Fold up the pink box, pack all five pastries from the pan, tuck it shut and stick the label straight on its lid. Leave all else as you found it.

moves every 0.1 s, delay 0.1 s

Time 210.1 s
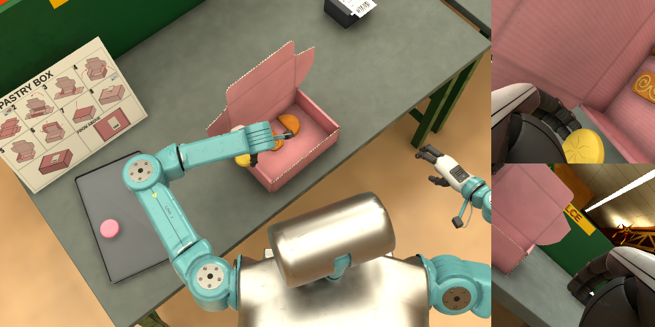C566 R598848400468582547454443568060t515509624i521584625m505584625e657799302 L477842411501599483557486419049t515487624i522424626m504423625e422791373

L517536526511495501500e525519511
L509543517507497501500
L502548508
L499548502
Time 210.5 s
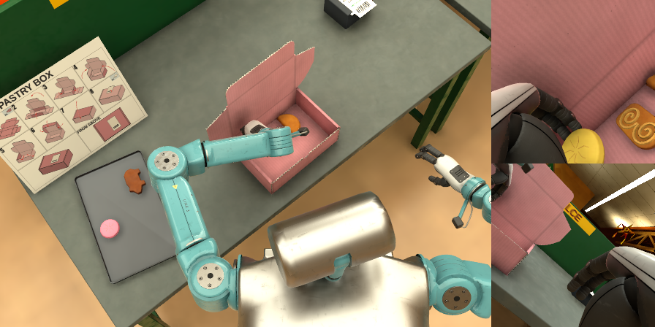C566 R598849400468582547454443568060t515509624i521584625m505584625e657799302 L485856423500600499564500423049t515487624i522424626m504423625e433797378

L498545500
L499533499e504515497
L500520499e503507499
L500509499t501486499i498509498m501505499
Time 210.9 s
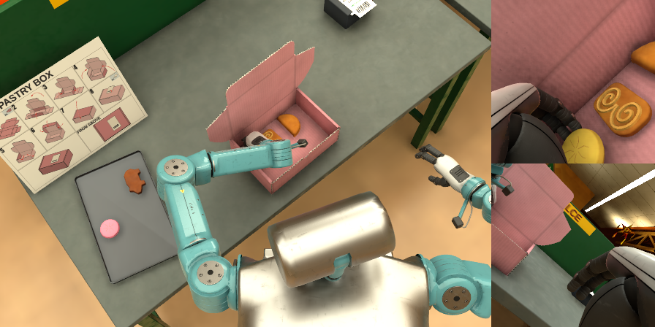C566 R598848400468582547453443568060t515509624i521584625m505584625e657799302 L484874423500600500564500423049t515487624i522424626m504423625e436806377

L500504500
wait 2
Lt501487499i500507499m500504499
Lt500495500i500503500m500502500
Lt500501500i500499500m500499500
Lt500501500
Lt500502500i500498500m500498500
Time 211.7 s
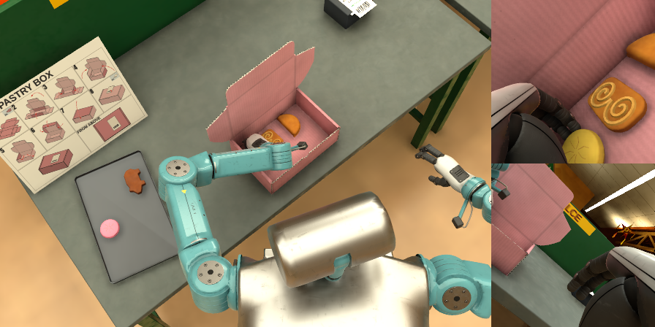C566 R598848400467582547454443568060t515509624i521584625m505584625e657799302 L484876423500600500564500423054t515490625i521422625m504421625e436807376

Lt500502500i500498500m500498500
Lt500504500i500495500m500495500
Li500493500m500494500
Lt500501500m500495500
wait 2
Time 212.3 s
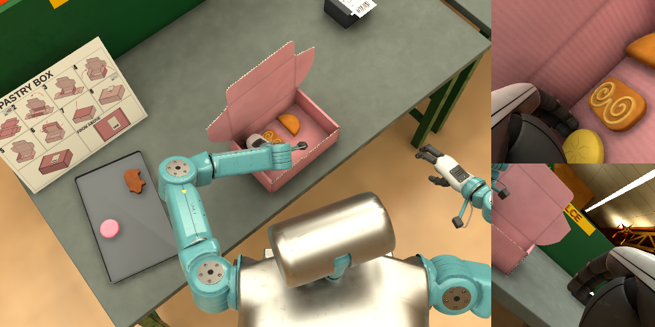C566 R598848400467582547454443568060t515509624i521584625m505584625e657799302 L484877423500600500564500423063t515493625i521415625m504415625e436807376

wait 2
L500499500
L500497500
L501486499
L502473497
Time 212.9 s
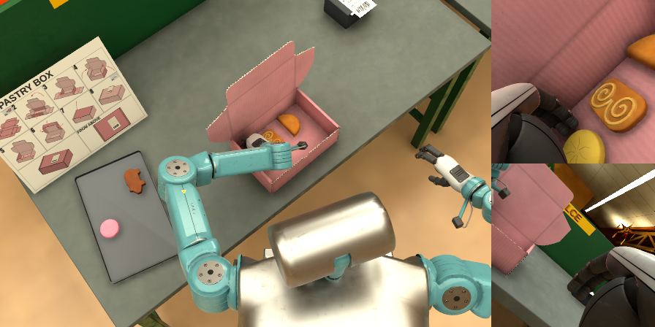C566 R598848400467582547454443568060t515509624i521584625m505584625e657799302 L484874423500600500564500423063t515493625i521415625m504415625e436806377

L503464496
L503462497
L503463497e498480503
L503464497e499479503
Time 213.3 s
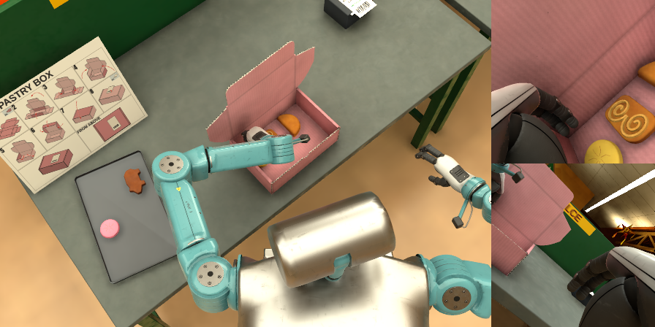C566 R598848400467582547454443568060t515509624i521584625m505584625e657799302 L485861422500600500564500423063t515493625i521415625m504415625e434801377

L502475497
L501490498
hold
L500500501
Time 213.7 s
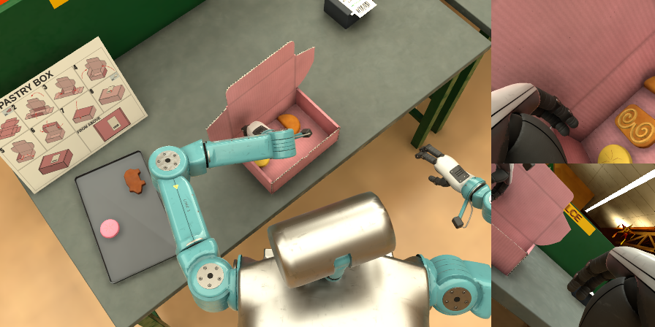C566 R598848400467582547454443568060t515509624i521584625m505584625e657799302 L486852421500600500564500423063t515493625i521415625m504415625e434795378

hold
hold
L495490493496506497500t500501500i501498500m500498500
L489480486491512495500t500504500i501495500m500495500
L486475482489516494500m500495500
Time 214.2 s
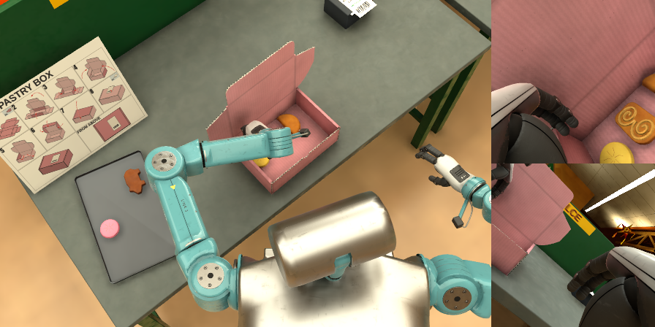C566 R598848400467582547454443568060t515509624i521584625m505584625e657799302 L484848418503600494557493418066t515494625i521413625m504413625e428793376

L487476482489516495500
L488476483489516495500
L488476483488516494500
L487476483488515494500
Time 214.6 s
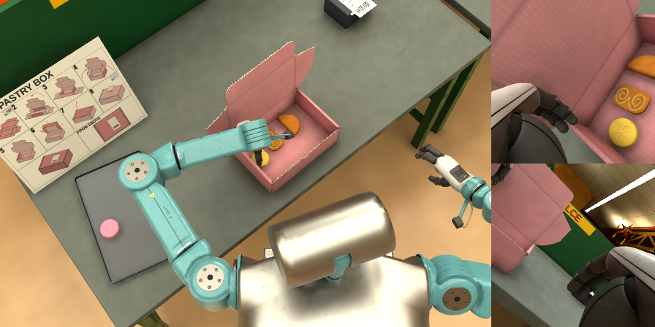C566 R598848400467582547454443568060t515509624i521584625m505584625e657799302 L479838410507597477536476410072t515496625i521410625m504409625e417788369

L487477483489515494500
L487477483489516495500
L487476483489516495500
L487477484489516494500
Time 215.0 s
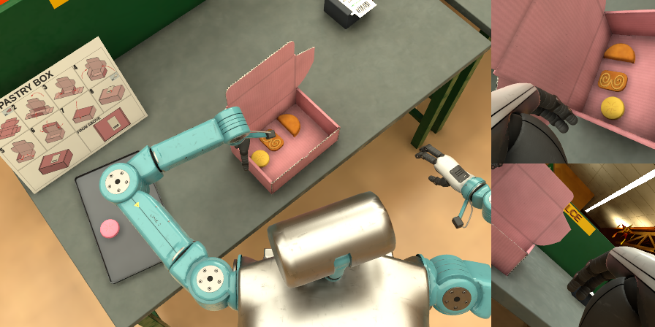C566 R598848400467582547454443568060t515509624i521584625m505584625e657799302 L473828402507591460512460409072t515496625i522410625m504409625e409784363

L486478484489516494500e489491488
L483481485490517495500
L480485486492517495500
L474491489495518495500
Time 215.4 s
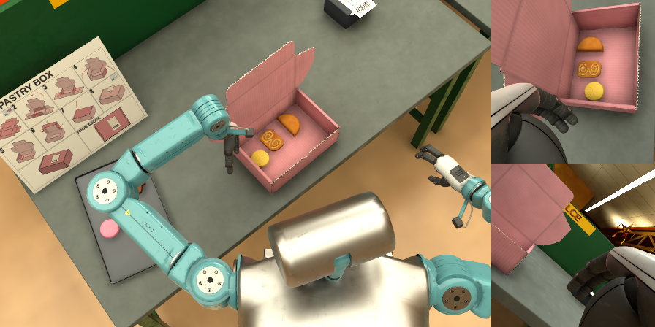C566 R598848400467582547454443568060t515509624i521584625m505584625e657799302 L467820396503585448490448415072t515496625i522410625m504409625e405782359

L469498492498518495500
L463507497502518495500
L459515501506518495500
L456521504508517495500
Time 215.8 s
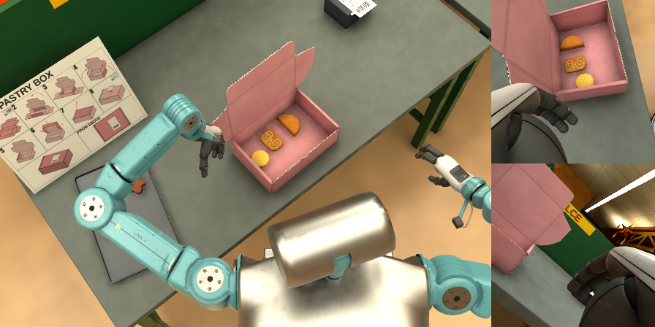C566 R598848400467582547454443568060t515509624i521584625m505584625e657799302 L453820394496585448465450421072t515496625i522410625m504409625e399783350

L455525506510516495500
L454526508511516495500
L454526508511516495500
L454526507511516495500
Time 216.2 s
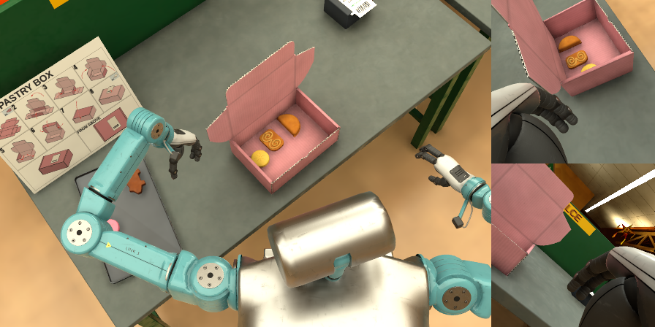C566 R598848400467582547454443568060t515509624i521584625m505584625e657799302 L434831397492592462443464426072t515496625i522410625m504409625e392787337

L454526507511516495500
L454526507511516495500
L453527507511516495500
L453527507512516495500
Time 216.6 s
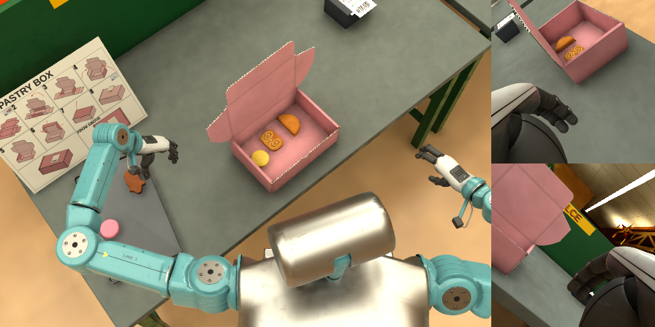C566 R598848400467582547454443568060t515509624i521584625m505584625e657799302 L414842401493597478425481437072t515496625i522410625m504409625e389789329

L454527507512515495500
L455528507511515496500e505508515
L459530506510514497500
L472533505507510498500
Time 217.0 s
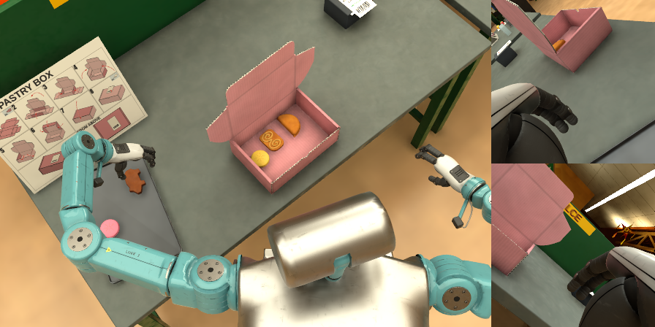C566 R598848399467582547454443568060t515509624i521584625m505584625e657799302 L395854405499600495412496453072t515496625i522410625m504409625e390792332

L486535502503505499500
L494523501501502500500
L498509500501501501500
hold
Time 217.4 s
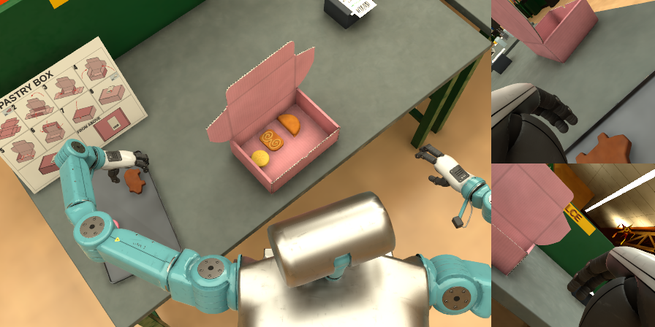C566 R598848400468582547454443568060t515509624i521584625m505584625e657799302 L390866407501600500409501460072t515496625i522410625m504409625e394799339

hold
hold
L501511498t500496500i500504500m500505500
L502521496
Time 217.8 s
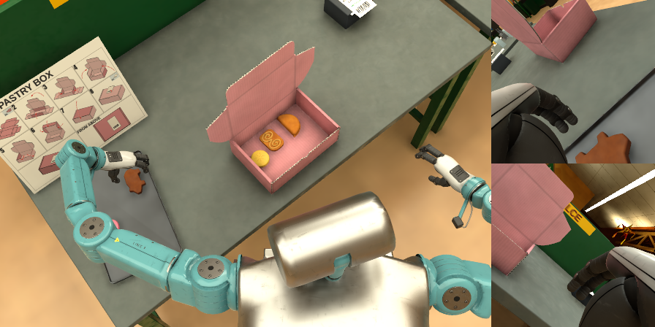C566 R598848400467582547454443568060t515509624i521584625m505584625e657799302 L390866406500600500408500460072t515496625i522410625m504409625e394799339

L501524497t500501500i499500500m500501500
L500521499t500496500i500503500m500501500
L501515500t500499500i500501500
L500509500t500497500i500502500
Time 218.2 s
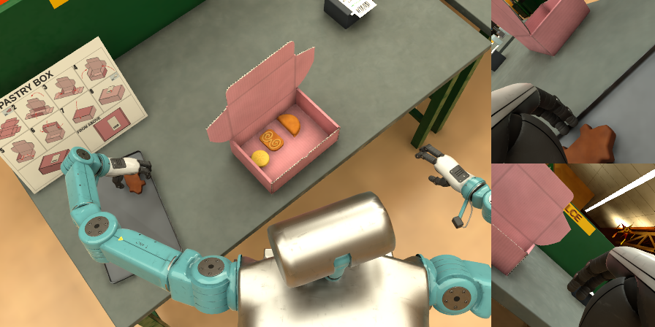C566 R598848400467582547454443568060t515509624i521584625m505584625e657799302 L390875405500600500408500460065t515493625i521413625m504413625e395802340

Lt500493500i500505500m500504500
Lt500500499i499500500m500501500
Lt500501500i500499500
Lm500498500
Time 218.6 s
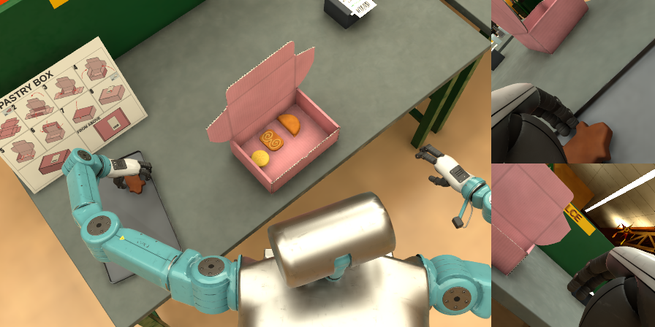C566 R598848399467582547454443568060t515509624i521584625m505584625e657799302 L390876405500600500408500460059t515490624i521416625m504415625e396804341

hold
Lt500495500i500505500m500505500
Lt500496500i500505500m500505500
Lt500496500
Lt500496500i500505500m500505500
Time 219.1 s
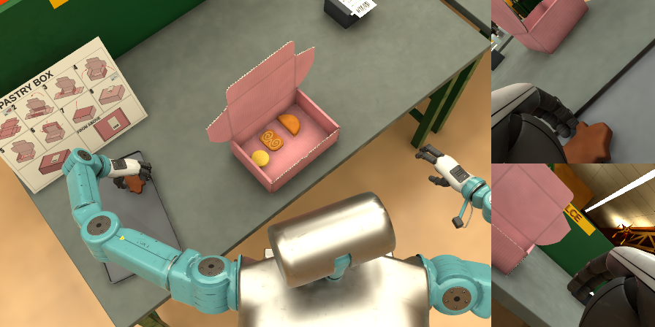C566 R598848400467582547454443568060t515509624i521584625m505584625e657799302 L390876405500600500408500460056t515489625i521418625m504419625e396804341

Lt500496500i500505500m500505500
Lt500496500i500505500m500505500
Lt500501500i500505500m500500501
Lt500497500i500502500m500501500
Lt500491499i500504499m500502499
Lt501485498i500506499m500503499
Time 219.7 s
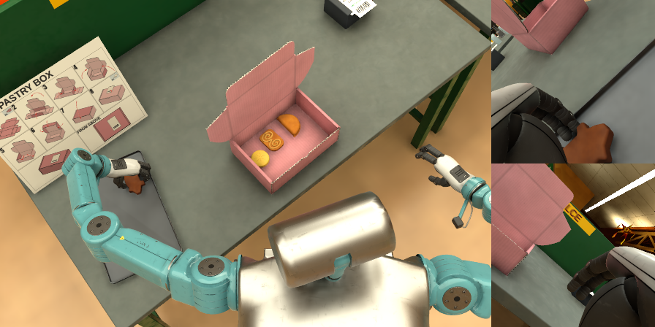C566 R598848400467582547454443568060t515509624i521584625m505584625e657799302 L390876405500600500408500460049t515487624i521422625m504423625e396804341

Li500507499m500504499
Lt501486498i500509499m500506499
Li500510499
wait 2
L500491500
L501478500
L503463500
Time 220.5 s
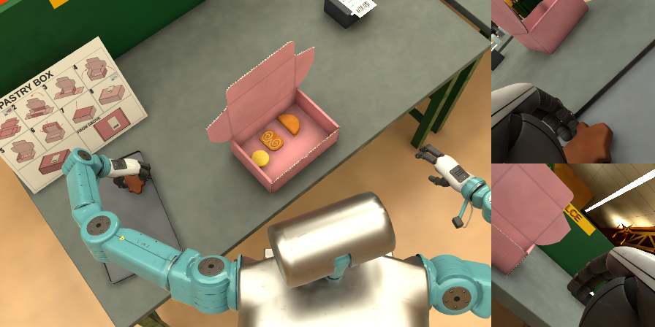C566 R598848400467582547454443568060t515509624i521584625m505584625e657799302 L390875405500600500408500460048t515486624i521423625m504423625e396803340

L508454500
L522457500500501500500
L537465500500502500500
L547472500500503499500
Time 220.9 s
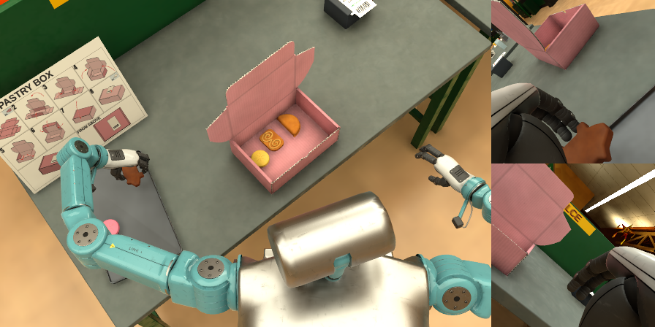C566 R598848400467582547454443568060t515509624i521584625m505584625e657799302 L397857405500600500408500461048t515486624i521423625m504424625e391794332

L550476500500503499500
L552481500e498491495
L554485499501502499500
L555490497502502499500
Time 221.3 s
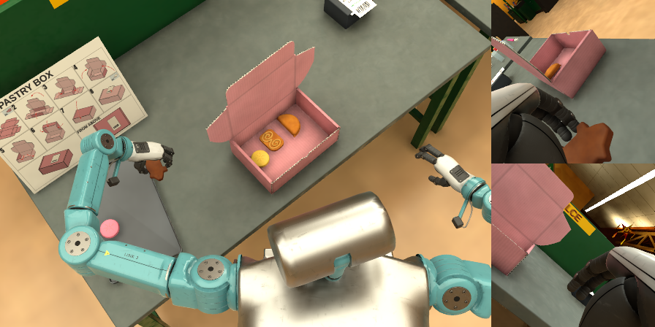C566 R598848400467582547454443568060t515509624i521584625m505584625e657799302 L415848405499600500407500463048t515486624i521423625m504424625e390791329

L555494495503502500500
L555498495503502500500
L555500494503502499500
L556502494504502499500
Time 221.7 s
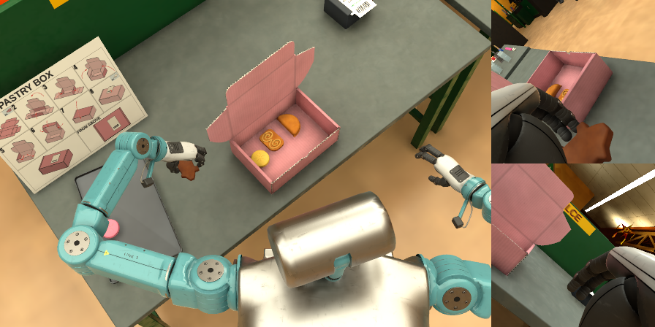C566 R598848400467582547454443568060t515509624i521584625m505584625e657799302 L441845402499600504406501466048t515486624i521423625m504424625e390791331

L555502494504502499500
L556503494504502500500e507506520
L556503496503501500500e510505526
L555502502503501499500
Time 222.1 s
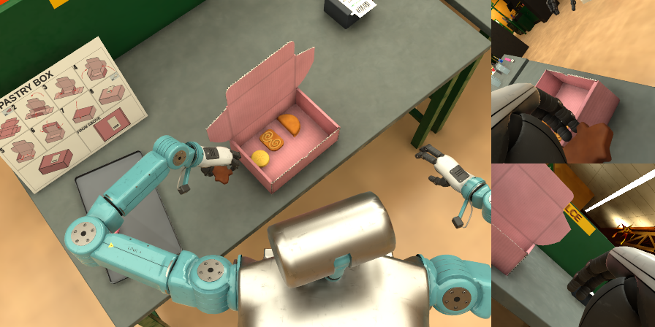C566 R598848400468582547454443568060t515509624i521584625m505584625e657799302 L462846400499600509405502469048t515486624i521423625m504424625e392793336

L554502508501502499500
L550502517499502500500
L546502526498502500500
L542501533497502500500
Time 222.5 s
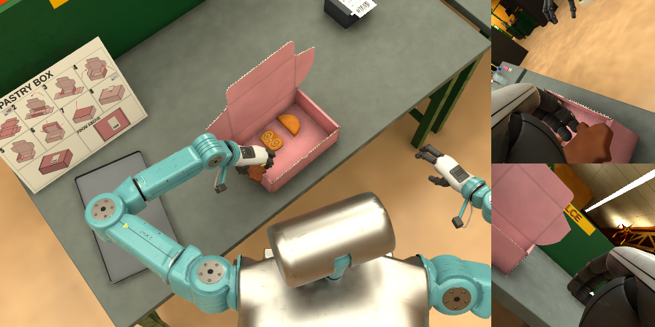C566 R598848400468582547454443568060t515509624i521584625m505584625e657799302 L487847404500599510404503471048t515486624i521423625m504424625e406799357

L539501537496502500500e541503541
L537501539496502500500e544501537
L535503539496502500500e546503532
L530513534496502500500e543507524
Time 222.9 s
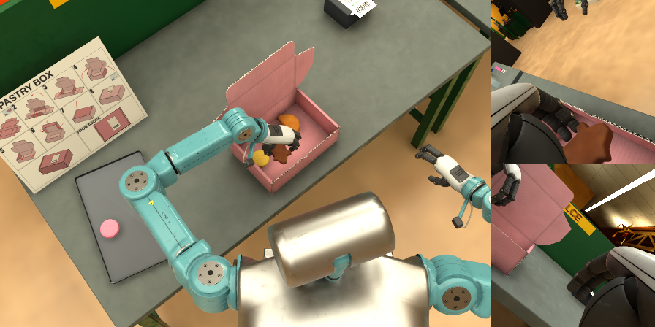C566 R598848400468582547454443568060t515509624i521584625m505584625e657799302 L502848417500600504404501474048t515486624i521423625m504424625e420800370

L524525526497501499500e537512516
L514538514e524518506
L505546504
L499547499
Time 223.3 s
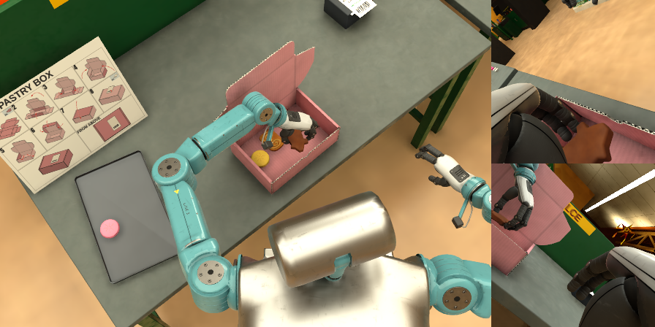C566 R598848400468582547454443568060t515509624i521584625m505584625e657799302 L513860428500600499403500475048t515486624i521423625m504424625e437807376

L499542499
L500530500
L499518500
L499507500
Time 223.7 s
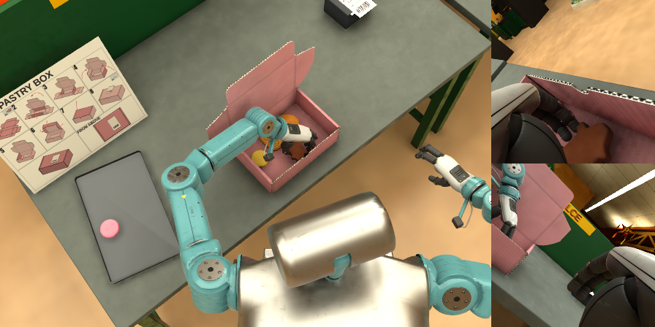C566 R598848400468582547454443568060t515509624i521584625m505584625e657799302 L513875427500600500403500475048t515486624i521423625m504424625e439813375

hold
hold
Lt501489499i499506499m500504499
L500500500t500496500i500502500m500501500
Lt500501500i500499500m500499500
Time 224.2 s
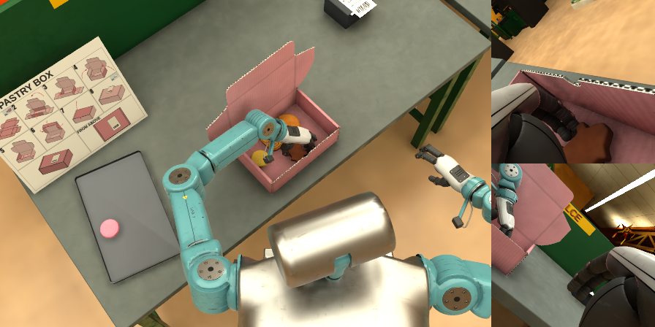C566 R598848400467582547454443568060t515509624i521584625m505584625e657799302 L512877427500600500403500475048t515487624i521423625m504423625e439814374

Lt500501500i500499500m500499500
Lt500502500i500498500m500498500
Lt500502500i500498500m500497500
Lt500505500i500493500m500493500
Lt500504500
